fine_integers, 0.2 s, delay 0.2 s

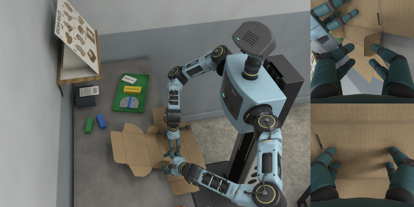R 369 -38 15, 1 0 -100, -2 100 0, 104, tips 19 -60 131, 19 60 131, -19 60 132, -19 -60 131. L 429 116 96, 34 -73 -59, 33 68 -66, 30, tips 19 24 131, 19 -23 131, -19 -23 131, -19 23 131. Base. Camera 624 831 1249, -13 -69 -72, -98 20 -1
36882,-3804,1534,-336,31362,27,10394,1856,-6008,13107,1857,6006,13093,-1857,6047,13172,-1857,-6008,13112,42938,11561,9559,2366,24451,-10783,3040,1864,2369,13083,1857,-2292,13097,-1857,-2320,13130,-1857,2270,13097,0,0,0

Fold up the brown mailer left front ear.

36844,-3819,1130,-345,31404,-19,10264,1856,-6010,13120,1857,5967,13111,-1857,6054,13070,-1857,-5845,13127,33478,15276,8098,1057,26728,-12012,3023,1882,2405,13080,1857,-2262,13101,-1857,-2270,13093,-1857,2254,13102,-2,10,2
